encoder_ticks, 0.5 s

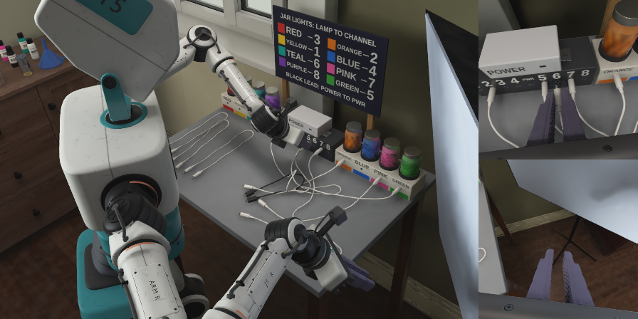R joints 115 88 -119 134 55 -60 -124, 470 -350 952, 65 0 -76, 0 -100 0, 17. L joints 97 35 -123 105 44 -75 -63, 575 252 850, 59 33 -74, 50 -86 1, 11. Torso joints 342. Base. Camera 120 -908 1801, 16 77 -62, 96 -27 -9
3358,3048,689,3570,2678,1365,635,17,3153,2442,651,3247,2554,1200,1336,11,342,0,0,2048

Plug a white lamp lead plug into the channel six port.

3358,3047,689,3570,2678,1365,635,17,3115,2434,634,3210,2505,1236,1336,0,342,0,0,2048
